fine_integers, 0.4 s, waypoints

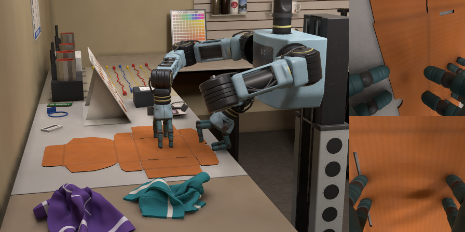R 438 -105 15, 0 0 -100, 0 100 0, 105, tips 19 -61 132, 19 60 131, -19 60 131, -19 -61 131. L 307 -6 12, 55 -12 -82, 81 -14 57, 38, tips 19 27 111, 19 -27 111, -19 -26 111, -19 26 111. Base. Camera 693 1637 575, -16 -95 -26, -98 17 -2
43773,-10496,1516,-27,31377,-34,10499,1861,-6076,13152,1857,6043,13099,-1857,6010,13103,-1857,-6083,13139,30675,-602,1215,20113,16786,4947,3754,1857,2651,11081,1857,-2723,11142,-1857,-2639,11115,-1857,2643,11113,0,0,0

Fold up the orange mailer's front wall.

43731,-10617,437,-111,31428,79,8999,1854,-5192,13315,1857,4520,13348,-1857,4484,13345,-1857,-4639,13387,31432,-753,1648,22356,16077,9625,3676,1857,2633,11092,1857,-2652,11109,-1857,-2650,11110,-1857,2655,11108,9,0,0
